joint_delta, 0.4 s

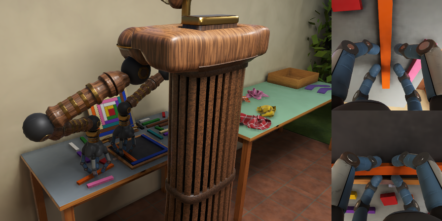R joints 13 70 -118 108 59 -69 -28, 446 97 829, 3 5 -100, -69 73 1, 37, tips 0 -28 178, 29 -1 178, -1 29 178, -29 1 179. L joints 86 72 -135 132 44 -74 115, 357 333 833, 0 0 -100, -58 -82 0, 48, tips 0 34 179, 33 0 179, 0 -34 179, -34 0 179. Torso joints 453. Base. Camera -905 949 1715, 70 -62 -36, -66 -75 1

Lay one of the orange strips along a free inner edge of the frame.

R519501497502510530481505t500497500i503500500m500503500r497499500 L500494493490492506498499t500500500i499500500m500501500r501500500 B500500500
